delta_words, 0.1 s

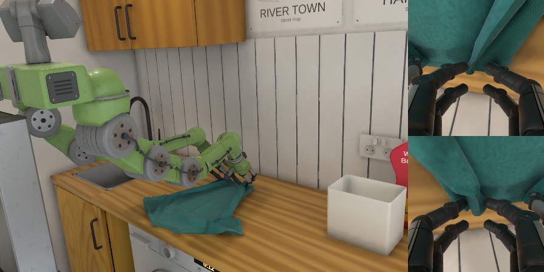R 132 620 1478, 27 84 47, -74 -13 66, 22, tips 19 -19 147, 18 19 147, -18 19 147, -18 -19 147. L 52 621 1555, 46 84 29, -69 13 71, 22, tips 19 19 147, 18 -19 147, -18 -19 147, -18 19 147. Base. Camera 1567, -2 27 96, 100 8 0

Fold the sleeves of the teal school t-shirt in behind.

R right 1 up 8 near 1 open 1t500500500i500500501m500500500r500500500 L up 9 away 1 open 1t500500500i500500500m500500500r500500500 B500500500
